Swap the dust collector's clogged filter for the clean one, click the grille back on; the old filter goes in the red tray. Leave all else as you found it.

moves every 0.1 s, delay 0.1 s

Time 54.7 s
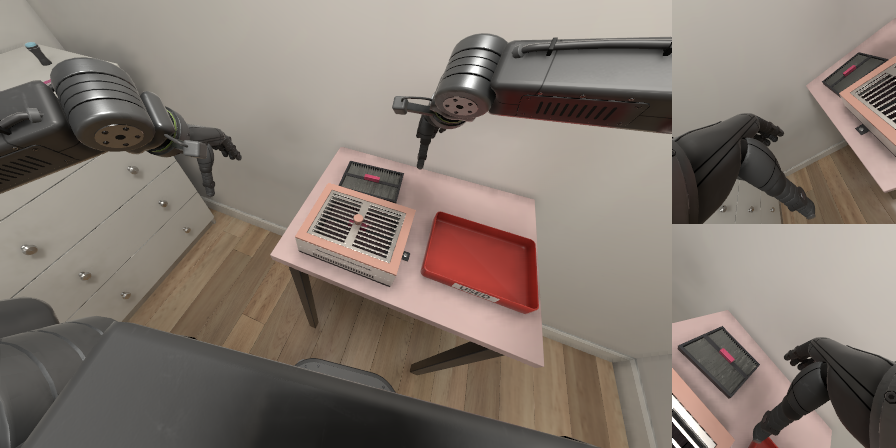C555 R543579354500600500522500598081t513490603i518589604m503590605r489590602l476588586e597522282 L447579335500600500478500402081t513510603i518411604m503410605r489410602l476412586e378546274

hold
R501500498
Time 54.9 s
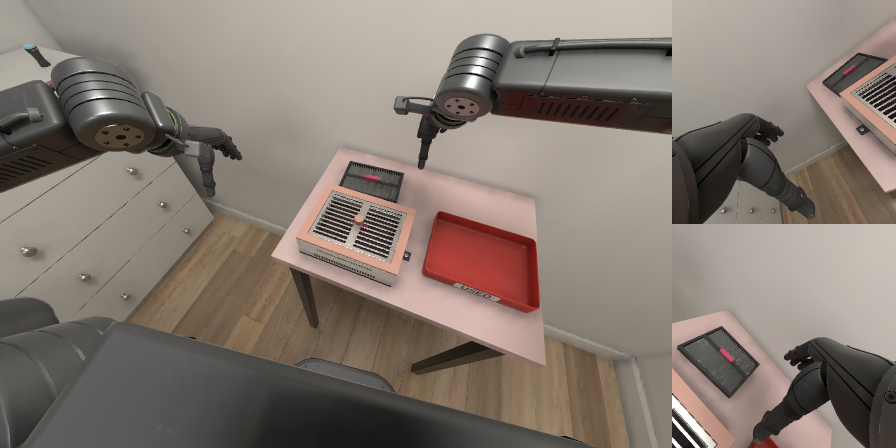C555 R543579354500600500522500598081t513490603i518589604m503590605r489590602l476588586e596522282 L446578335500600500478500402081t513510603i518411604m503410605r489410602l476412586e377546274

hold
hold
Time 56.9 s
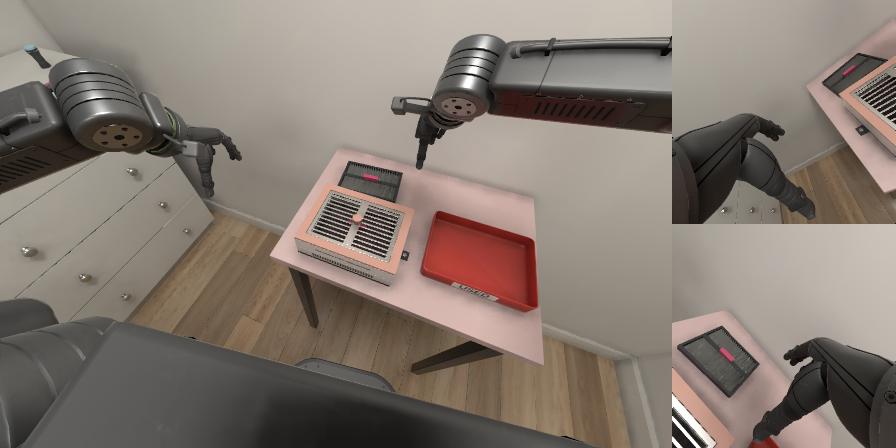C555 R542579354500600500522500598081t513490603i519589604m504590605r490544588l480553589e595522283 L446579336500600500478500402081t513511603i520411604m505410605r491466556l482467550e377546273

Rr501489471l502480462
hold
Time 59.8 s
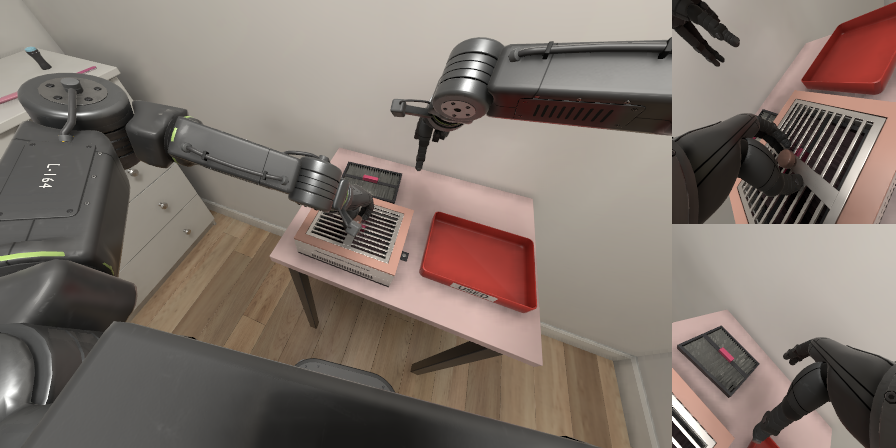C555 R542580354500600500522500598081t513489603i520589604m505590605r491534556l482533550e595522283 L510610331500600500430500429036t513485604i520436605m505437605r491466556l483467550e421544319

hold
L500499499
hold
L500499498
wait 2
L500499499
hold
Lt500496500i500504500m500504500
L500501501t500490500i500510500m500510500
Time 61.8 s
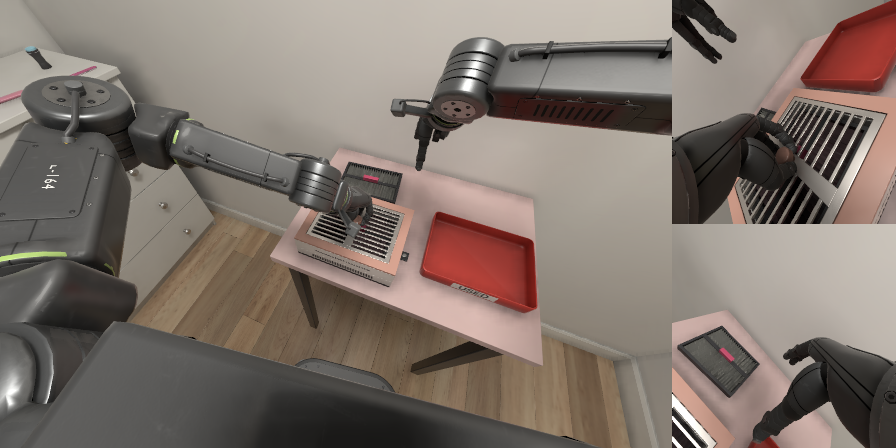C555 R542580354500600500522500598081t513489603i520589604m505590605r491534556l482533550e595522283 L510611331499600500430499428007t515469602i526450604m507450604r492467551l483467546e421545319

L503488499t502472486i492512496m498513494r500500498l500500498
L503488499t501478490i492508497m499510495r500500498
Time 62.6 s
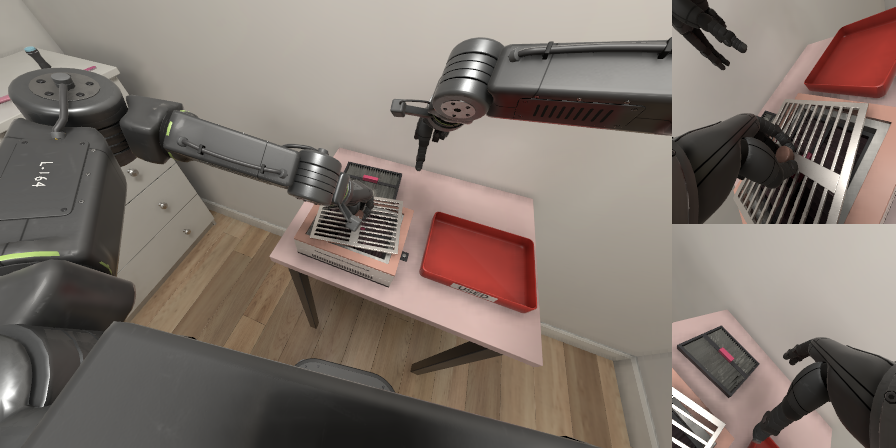C555 R542580354500600500522500598081t513489603i520589604m505590605r491534556l482533550e595522283 L510607331500600500430500429008t515469603i522447605m503450604r492465548l482466543e421543319

Lt499484493i496511497r500499499l500499500
L500497499t498488495i497509498m502505498
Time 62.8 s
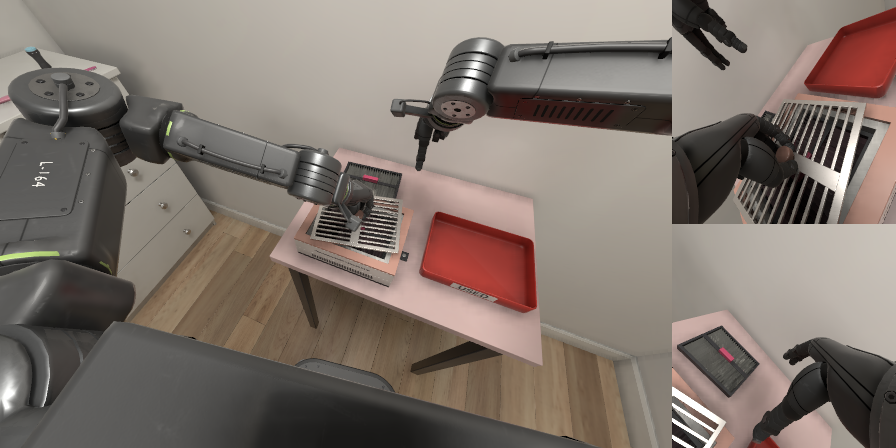C555 R542580354500600500522500598081t513489603i520589604m505590605r491534556l482533550e595522283 L510607331500600500430500429008t515468603i522447605m503450604r492465547l482465543e421543319

L500494499t498491496i497507498m502504498
L500491499t497492497m502503499
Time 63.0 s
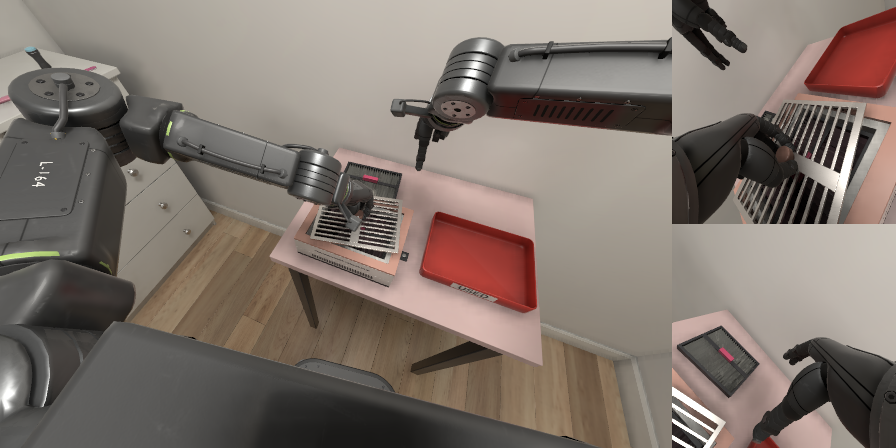C555 R542580354500600500522500598081t513489603i520589604m505590605r491534556l482533550e595522283 L510607331500600500430500429008t515469603i522446605m503449604r492464547l482465543e421542319

L500491499t497493497i497506498
L500493499t497494498i497505499m502502499
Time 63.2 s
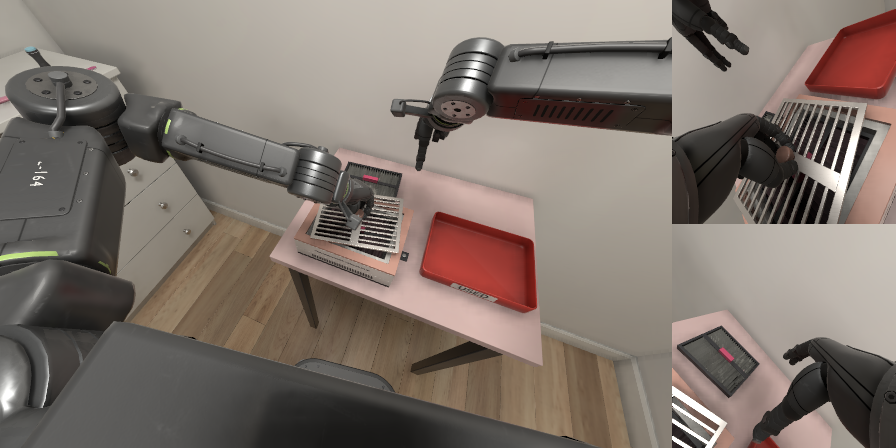C555 R542580354500600500522500598081t513489603i520589604m505590605r491534556l482533550e595522283 L510606331500600500430500429009t515469603i522446605m503449604r492464547l482465543e420542319

Lt497494498
Lt497495498i497505499
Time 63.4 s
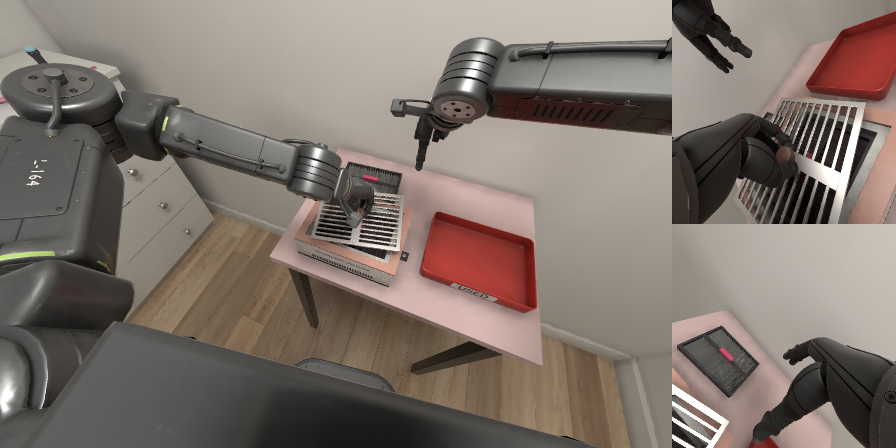C555 R542580354500600500522500598081t513489603i520589604m505590605r491534556l482533550e595522283 L510605331500600500430500429010t514469603i523446605m504449605r492464547l482465543e420541319

hold
Lt499496498
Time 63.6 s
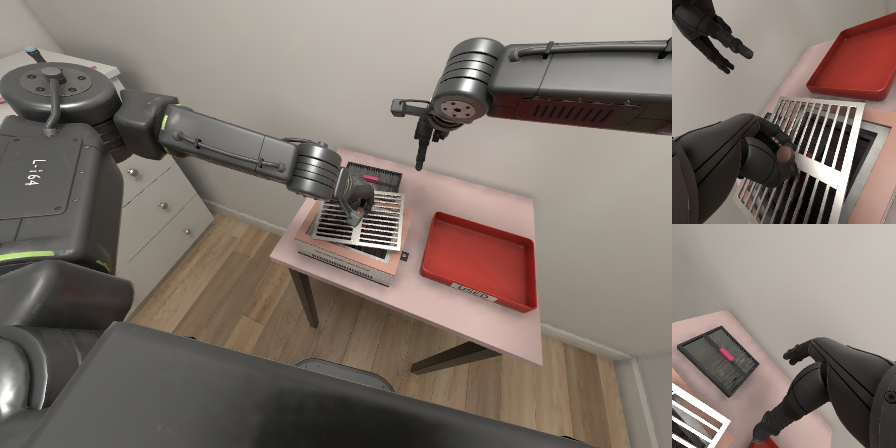C555 R542580354500600500522500598081t513489603i520589604m505590605r491534556l482533550e595522283 L510605331500600500430500429010t513469603i523445605m504448605r492464547l482465543e420541319

hold
Rt500504501i500493501m500496500 L498499500
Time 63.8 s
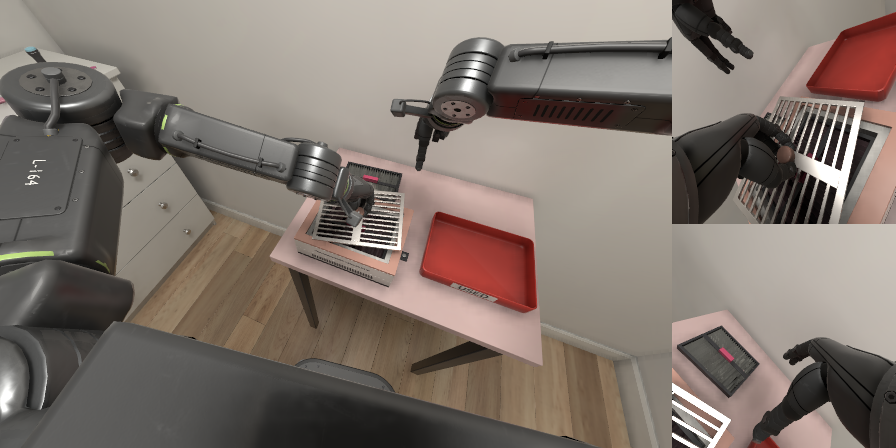C555 R542580354500600500522500598081t513489603i520589604m505590605r491534556l482533550e595522283 L510605331500600500430500429010t512469603i523445605m504448605r492464547l482465543e420541319

Rt500509501i500488501m500491500 L492498503500499500500t500496499i497505499
R498501498t500511501i500486501m500488500 L482498508e483497492
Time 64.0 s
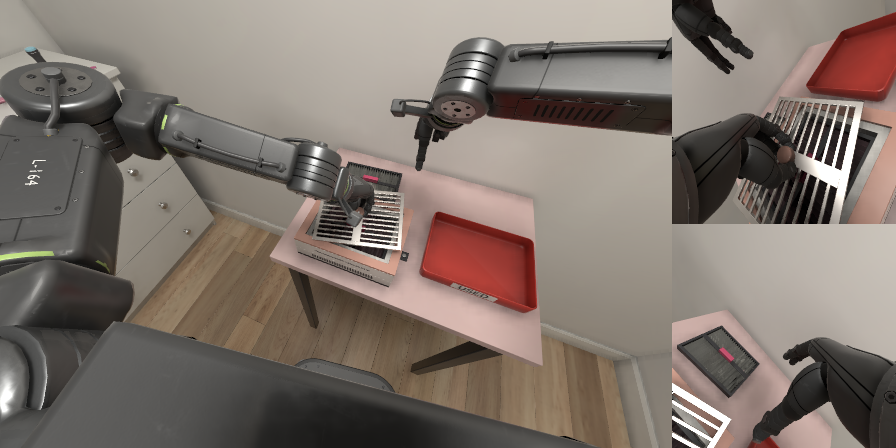C555 R542580354500600500522500598078t513493604i520582605m505586605r491534556l482533550e595522283 L509605332500600500430500428010t512469603i523445605m504449605r492464547l482465543e420541318

R493504494500501500500t500513500i500488500m500488500 L468498515500498500500e469496485
R486510489500502500500t500512500i500489500m500488500 L455497522500497500500t501496499m501502499e461498479
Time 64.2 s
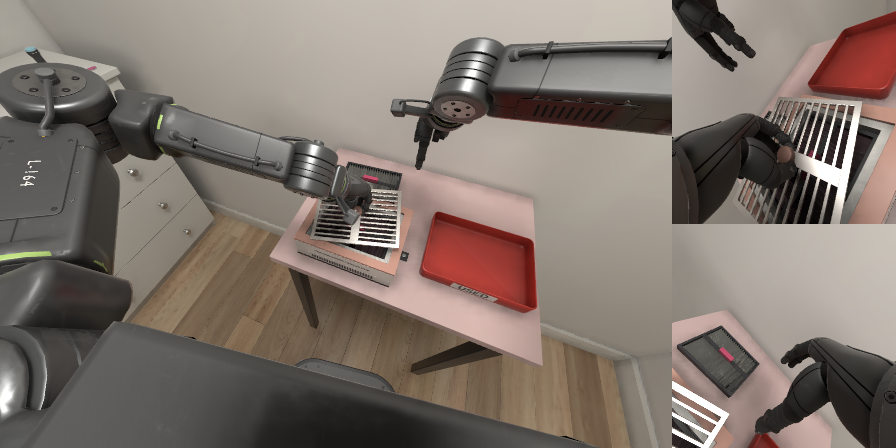C555 R542580354500600500522500598066t513499605i520576606m505580605r491534556l482533550e595522283 L507604333500600500431500428010t513469603i523445605m504449605r492464547l482465543e416540317

R476519482500504500500t500512500i500489500m500488500 L445496527500497500500e452500472
R467528475500505500500t500514500i500489500m500488500e477495514 L440496530500497500500e453501469
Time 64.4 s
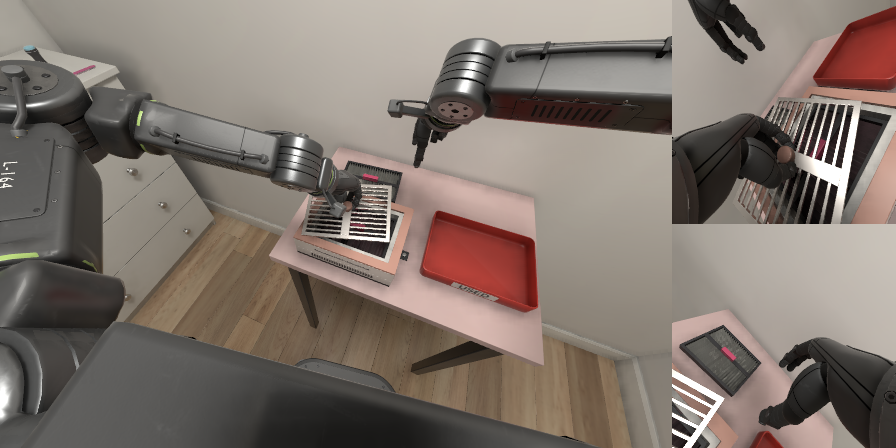C555 R539581352500600500523500597052t513506604i520569606m505573605r491534556l482533550e593522284 L499603337500600500432500427010t513469603i523445605m504449605r492464547l482465543e408539312

R459535470500506500500i500495500m500489500e467493517 L438497531500497500500e456502467
R456537468500507500500t500503500i500495500m500495500e458489519 L438497531500496500500e461503467
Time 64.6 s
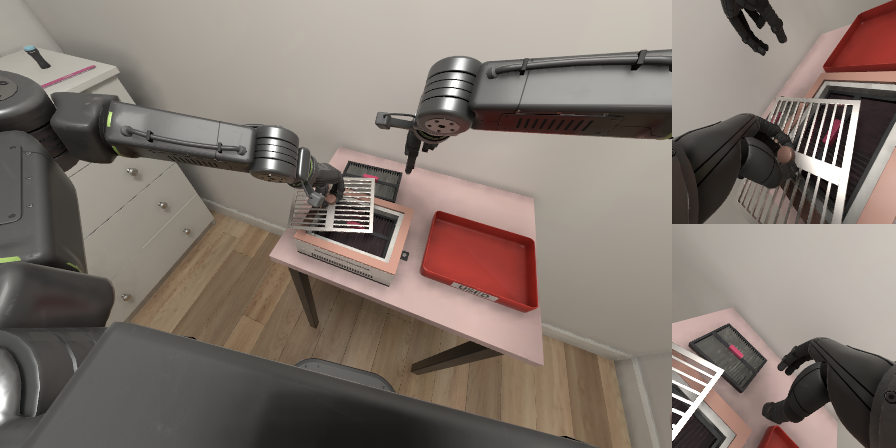C555 R532587347500600500527500596034t513516605i520562606m505564605r491534556l482533550e589521286 L487603343500600500433500426010t513469603i523445605m504449605r492464547l482465543e401540307

R456538466500507500500t500503500i500498500m500496500e455497521 L438496531501496500500e466504468
R457538466500507500500i500497499e455506522 L439496530501496500500
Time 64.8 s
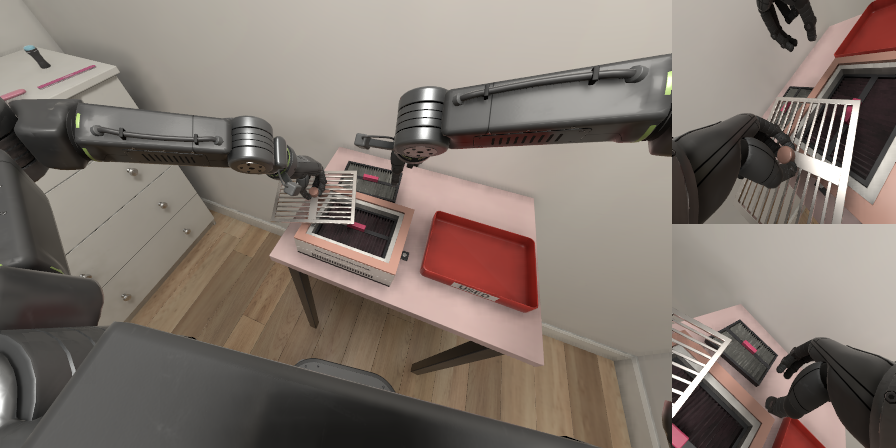C555 R527592343500600500530500596032t513517605i520561606m505561605r491534556l482533550e582520290 L480603347500600500434500425010t513469603i522445605m504449605r492464547l482465543e395540301

R458537467500507500500t500499500i500499500m500499500e454510521 L442496529501496500500
R462535471500506501500t500501500e452507517 L447497527
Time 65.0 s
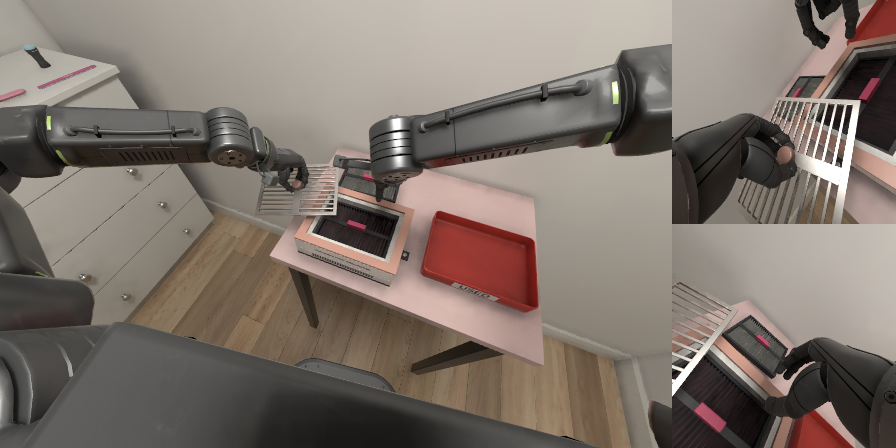C555 R520598338500600500533500594029t513518605i520559605m505560605r491534556l482533550e575521293 L470602352500600500436500423010t513469603i522445605m504449605r492464547l482465543e390541296

R472530478t500501500e461507513 L458497522500497501500
R483525486500503500500e473508509 L470497515m501502498
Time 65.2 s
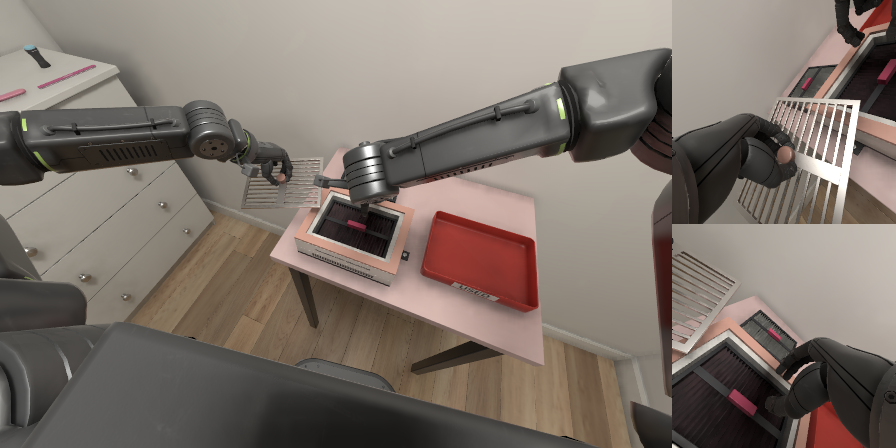C555 R512605332500600500537500593029t513518605i520559606m505560605r491534556l482533550e567522295 L459602358501600500438500422010t513469603i522445605m504449605r492464547l482465543e388542293

R493521492e485511507 L484498507
R499518496
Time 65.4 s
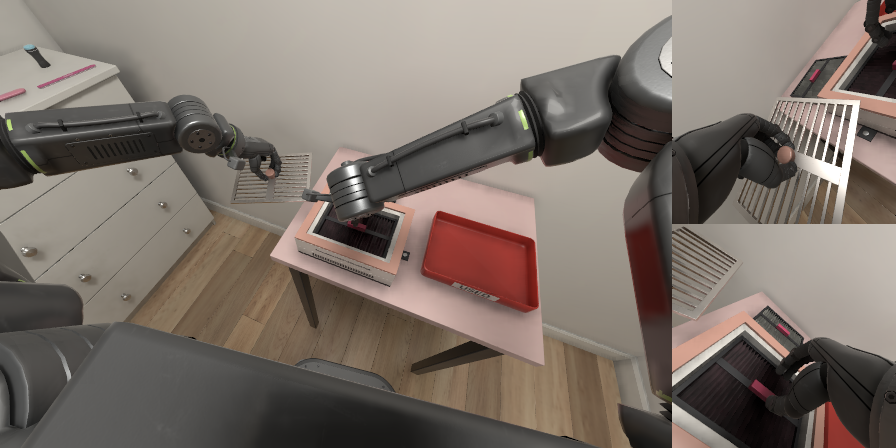C555 R511608331500600500538500592029t513518605i520559606m505560605r491534556l482533550e564524297 L456602359500600500438500421010t513469603i522445605m504449605r492464547l482465543e387542292

R500513498
R500509499 L500498499
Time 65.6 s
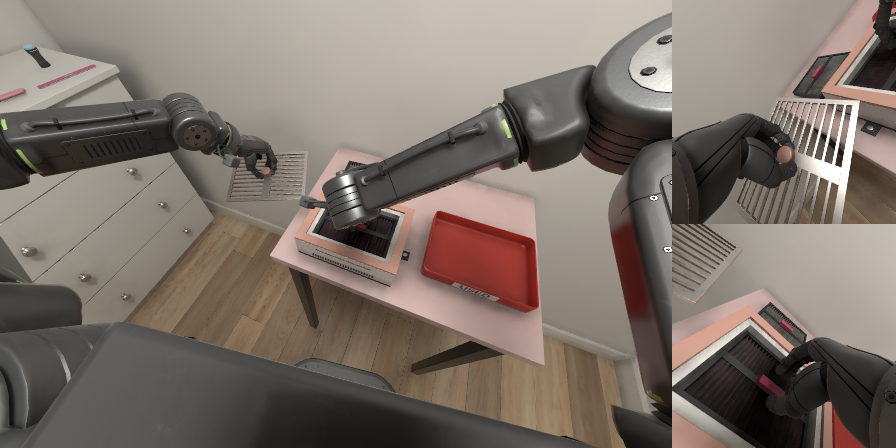C555 R510612331500600500539500592029t513519605i520559606m505560605r491534556l482533550e563525297 L455602360500600500438500421010t513469603i522445605m504449605r492464547l482465543e387542292

hold
hold
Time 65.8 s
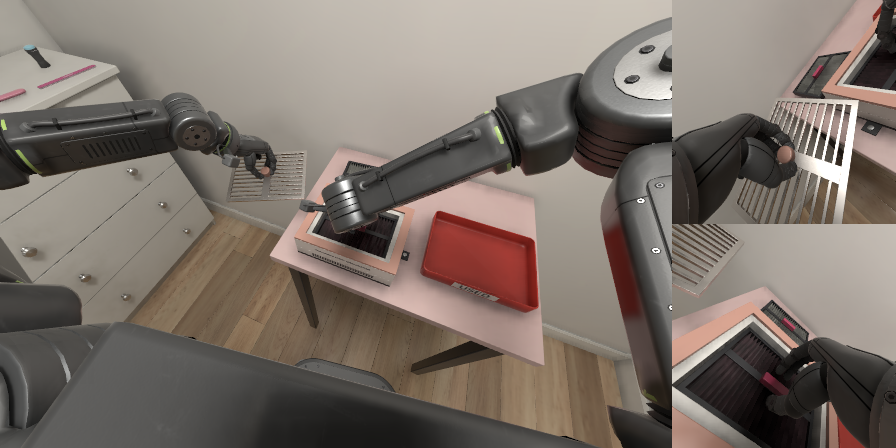C555 R510613331500600500538500592029t513519605i520559606m505560605r491534556l482533550e563526298 L455602360500600500439500421010t514469603i522445605m504449605r492464547l482465543e386542292

R501500499 L501499499
Lt501496499
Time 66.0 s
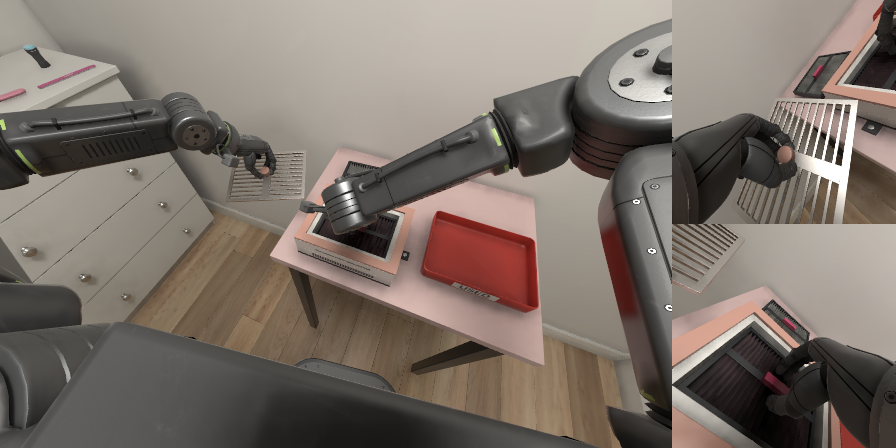C555 R510613331500600500538500592029t513519605i520559606m505560605r491534556l482533550e563526298 L455602360500600500439500421010t514469603i522445605m504449605r492464547l482465543e387542292

hold
hold
hold
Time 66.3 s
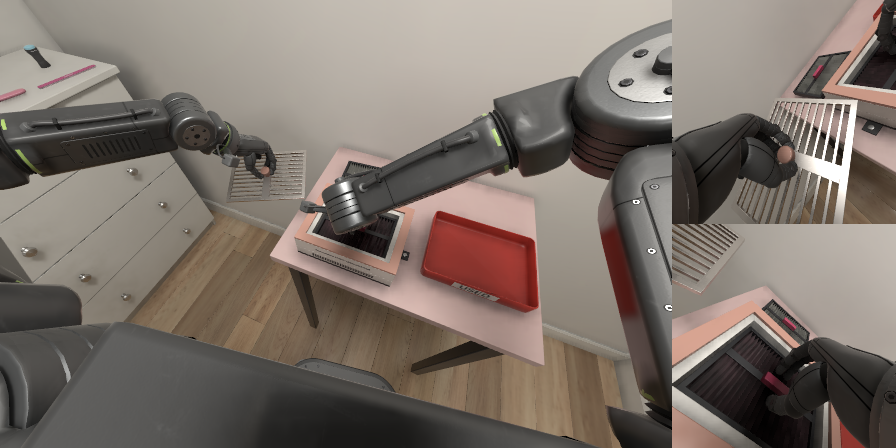C555 R510613331500600500538500592029t513519605i520559606m505560605r491534556l482533550e563526298 L455602360500600500439500421010t514469603i522445605m504449605r492464547l482465543e387542292

R501499498
L502498498
R502498498
hold
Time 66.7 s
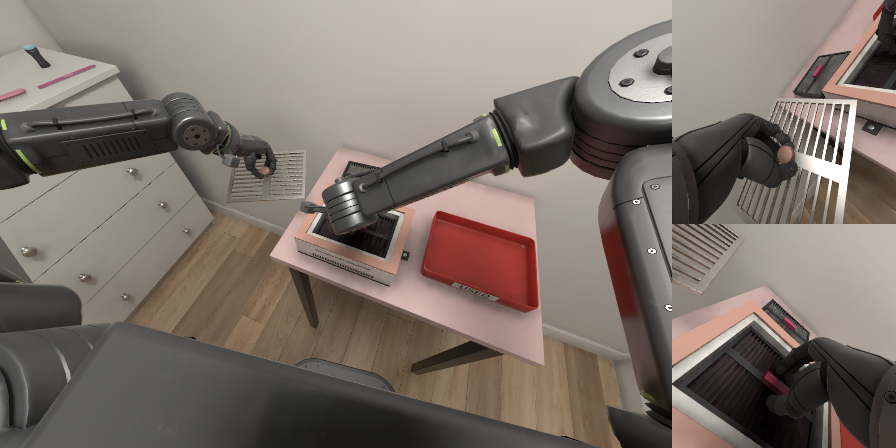C555 R510613331500600500538500592029t513519605i520559606m505560605r491534556l482533550e563526298 L455602360500600500439500421010t514469603i522445605m504449605r492464547l482465543e387542292

R501499498
Li498505499
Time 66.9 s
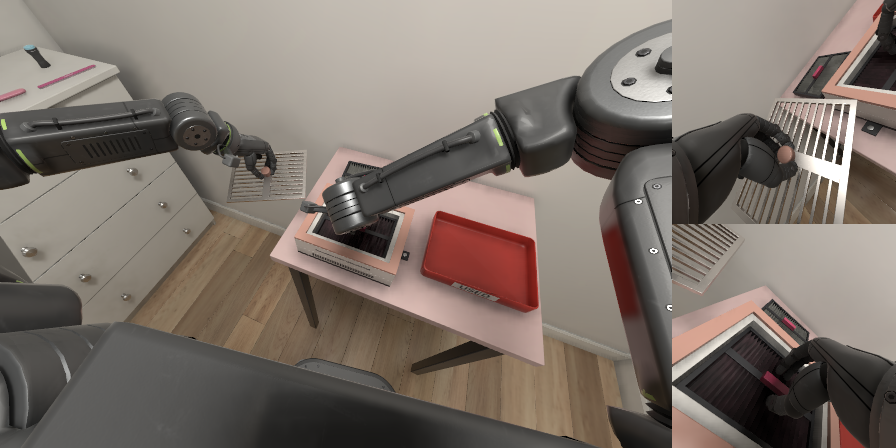C555 R511613331500600500538500592029t513519605i520559606m505560605r491534556l482533550e563526298 L455601360500600500439500421010t514469603i522445605m504449605r492464547l482465543e387542292

hold
Rt500501500i500498500m500499500
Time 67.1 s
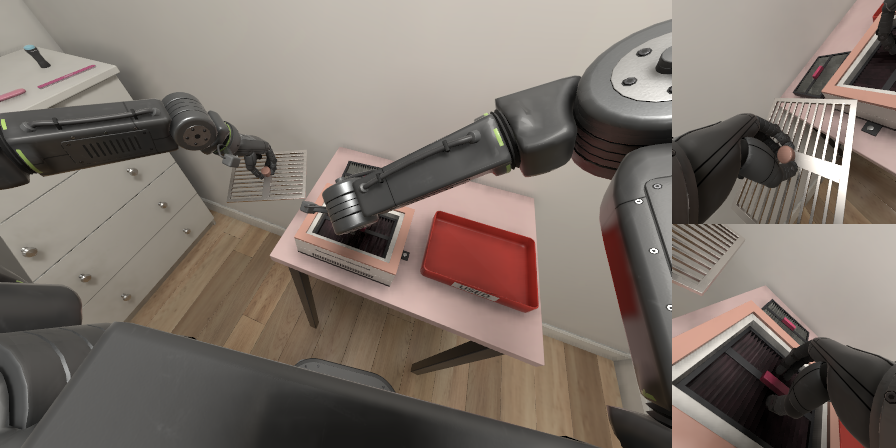C555 R511613330500600500538500592028t513519605i520559606m505560605r491534556l482533550e563526298 L455601360500600500438500421010t514469603i523445605m504449605r492464547l482465543e387542292

R501502500t500505500i500494500m500495500
R502507501500499501500 Lt500495498
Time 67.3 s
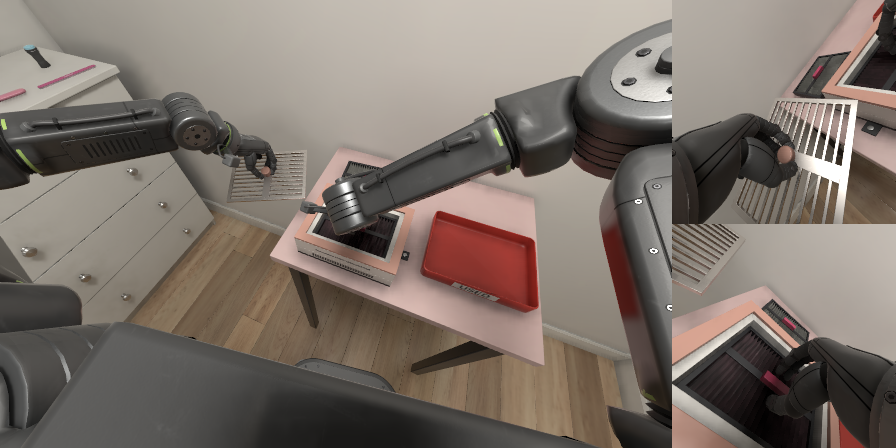C555 R511613331500600500538500592026t513520605i520557606m505559605r491534556l482533550e563526298 L455601360500600500439500421010t514469603i523445605m504449605r492464547l482465543e387542292

R502508501t500505500i500494500m500495500
Rt500505500i500494500m500495500
